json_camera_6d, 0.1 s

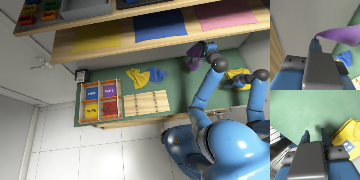R 715 -45 957, -18 19 96, 55 -79 26, 42. L 410 -287 770, -6 -73 68, 14 67 73, 3. Base. Camera 1044, -11 -38 -92
{"right": {"position": [0.715, -0.045, 0.957], "rotation": [-0.812, -0.582, -0.037, 0.554, -0.790, 0.265], "gripper": 0.042}, "left": {"position": [0.410, -0.287, 0.770], "rotation": [0.989, -0.138, -0.057, 0.136, 0.671, 0.729], "gripper": 0.003}, "base": [0.000, 0.000, 0.000]}

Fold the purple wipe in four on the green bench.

{"right": {"position": [0.715, -0.045, 0.957], "rotation": [-0.812, -0.582, -0.037, 0.554, -0.790, 0.265], "gripper": 0.042}, "left": {"position": [0.410, -0.287, 0.770], "rotation": [0.989, -0.137, -0.058, 0.136, 0.671, 0.729], "gripper": 0.000}, "base": [0.000, 0.000, -0.001]}
